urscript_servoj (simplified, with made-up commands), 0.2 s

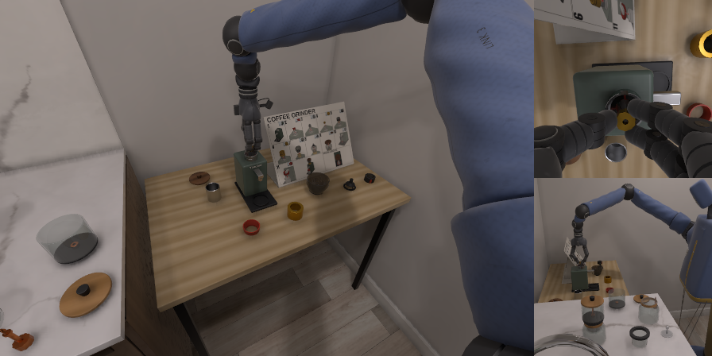R joints 122 26 -125 87 -71 30 -35, 869 -192 220, 0 1 -100, -100 -4 0, 8, tips 0 -17 176, 15 14 178, -15 13 177. Torso joints 565. Base. Head -17 37. Camera 140 -31 635, 76 -23 -61, -30 -96 0
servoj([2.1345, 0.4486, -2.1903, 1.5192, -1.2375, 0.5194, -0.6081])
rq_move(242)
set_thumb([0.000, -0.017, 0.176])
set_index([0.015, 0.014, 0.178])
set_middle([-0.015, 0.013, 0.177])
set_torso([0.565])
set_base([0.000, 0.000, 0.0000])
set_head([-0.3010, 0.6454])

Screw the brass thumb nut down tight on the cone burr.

servoj([2.0997, 0.4641, -2.1281, 1.5098, -1.2982, 0.4827, -0.1935])
rq_move(255)
set_thumb([0.000, 0.001, 0.168])
set_index([0.015, 0.002, 0.172])
set_middle([-0.015, 0.001, 0.173])
set_base([0.000, 0.000, 0.0002])
set_head([-0.2992, 0.6464])
